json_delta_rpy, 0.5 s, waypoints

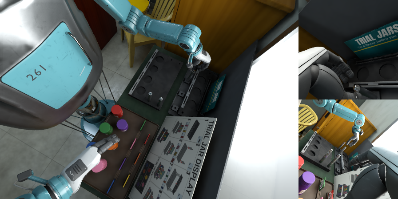R 318 -143 1088, 11 32 -94, 29 89 34, 96, tips 15 -12 123, 21 106 124, 4 106 125. L 499 385 1016, 0 0 -100, -81 -58 0, 33, tips 15 -22 124, 22 -71 125, 4 -71 126. Base. Camera 425 -88 1578, -10 35 -93, 89 45 7

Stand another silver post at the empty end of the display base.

{"right": {"position": {"x": 0.3, "y": 0.4, "z": 0.3}, "rotation": {"roll": 0.1, "pitch": 0.1, "yaw": -0.1}}, "left": {"position": {"x": 6.4, "y": 17.3, "z": -13.7}, "rotation": {"roll": -0.1, "pitch": 0.1, "yaw": 6.2}, "thumb": {"thumb_x": 0.1, "thumb_y": 0.3, "thumb_z": 0.0}, "index": {"index_x": 0.0, "index_y": -0.1, "index_z": 0.0}, "middle": {"middle_x": 0.0, "middle_y": -0.1, "middle_z": 0.0}}, "base": {"forward": 0.3, "left": -0.2, "turn_left": 0.0}}
